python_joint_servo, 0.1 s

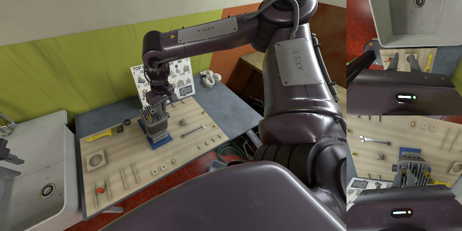R joints 117 36 -119 103 -73 18 -39, 482 -170 1045, 0 0 -100, -23 97 0, 12. L joints 131 57 -138 100 -75 18 29, 476 363 1053, 0 0 -100, 99 -13 0, 30. Torso joints 794. Base. Head -28 52. Camera 121 -33 1498, 54 -29 -79, -47 -88 0
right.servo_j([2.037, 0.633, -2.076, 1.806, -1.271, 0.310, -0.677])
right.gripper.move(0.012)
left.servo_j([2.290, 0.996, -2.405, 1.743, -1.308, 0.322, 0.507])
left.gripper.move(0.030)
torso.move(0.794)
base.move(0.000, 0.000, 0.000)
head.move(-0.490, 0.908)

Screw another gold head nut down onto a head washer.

right.servo_j([2.023, 0.637, -2.066, 1.798, -1.279, 0.302, -0.206])
right.gripper.move(0.000)
left.servo_j([2.287, 0.994, -2.405, 1.742, -1.306, 0.322, 0.508])
